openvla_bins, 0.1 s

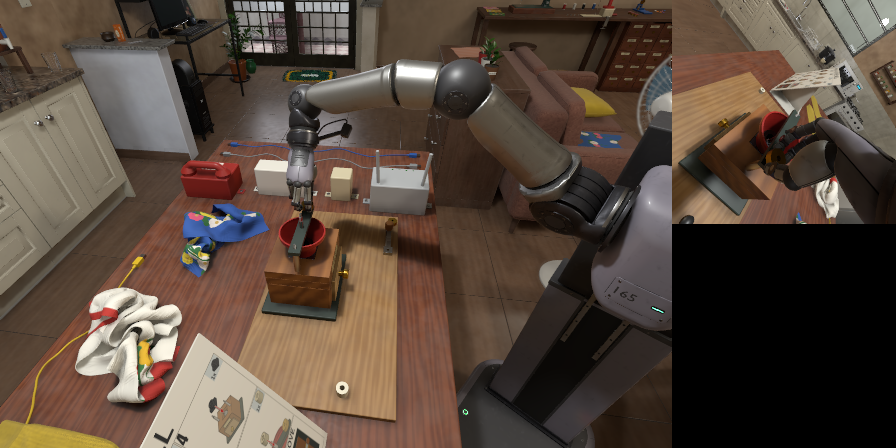R -60 -43 737, 1 76 64, -14 64 -76, 15, tips 14 25 104, 19 54 105, 0 50 103, -8 34 51. Base. Camera 1501, -1 -76 -65

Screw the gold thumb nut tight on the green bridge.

129 128 128 128 158 152 1 128 128 128 128 128 128 128 128 128 128 128 127 128 128 128
